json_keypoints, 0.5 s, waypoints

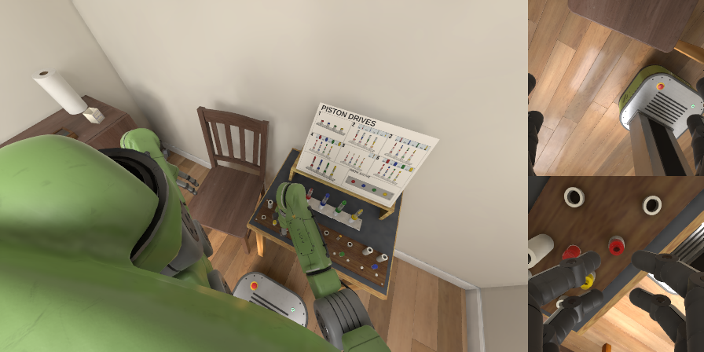R 367 87 64, 0 0 -100, -74 -67 0, 24, tips 19 -20 146, 18 21 146, -18 19 146, -18 -20 146. L 259 504 184, 0 0 -100, 51 -86 0, 126, tips 18 74 147, 18 -74 147, -18 -74 147, -18 74 147. Base. Camera 94 35 830, 49 26 -84, 47 -88 0
{"right": {"points": [367.2, 87.2, 184.1, 383.6, 101.9, 64.1, 350.8, 72.4, 64.1], "thumb": [18.7, -19.5, 146.3], "index": [18.4, 20.6, 146.4], "middle": [-18.4, 19.4, 146.1], "ring": [-18.4, -19.6, 146.2]}, "left": {"points": [258.4, 504.5, 304.4, 295.7, 441.4, 184.6, 221.7, 567.4, 184.3], "thumb": [18.4, 74.0, 146.6], "index": [18.4, -74.1, 146.5], "middle": [-18.4, -74.1, 146.5], "ring": [-18.4, 74.1, 146.5]}, "base": [0.0, 0.0, 0.000]}

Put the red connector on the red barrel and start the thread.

{"right": {"points": [359.3, 79.6, 165.7, 363.8, 100.9, 45.6, 354.9, 57.7, 45.7], "index": [18.4, 21.4, 146.3], "middle": [-18.4, 18.8, 146.2], "ring": [-18.4, -19.4, 146.3]}, "left": {"points": [258.2, 504.5, 304.5, 295.5, 441.4, 184.7, 221.5, 567.4, 184.4]}, "base": [-0.1, 0.0, 0.000]}
